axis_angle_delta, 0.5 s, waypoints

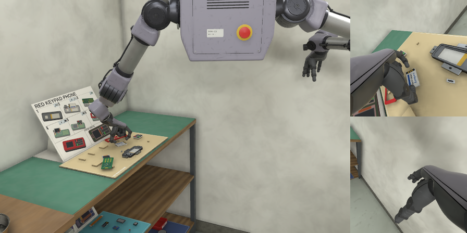R 457 -444 344, 0 0 -100, 100 0 0, 96, tips 15 -12 123, 26 105 124, 5 106 125, -16 106 122, -40 102 103. L 429 478 26, 0 0 -100, -74 67 0, 33, tips 16 -14 111, 24 -79 112, 5 -43 74, -11 -40 66, -27 -38 59. Base. Camera -1131 97 648, 95 6 -30, 6 -100 -2

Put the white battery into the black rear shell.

right position: 0.0 0.0 0.0; rotation: 0.76 0.62 0.17 0.1
left position: 0.3 0.2 -0.5; rotation: 0.02 0.41 -0.91 0.6; gripper: 3.3; thumb: 0.0 0.0 -0.1; index: 0.0 0.0 0.0; middle: 0.0 0.0 0.0; ring: 0.0 0.0 0.0; little: 0.0 0.0 0.0
base: 0.0 0.0 0.0
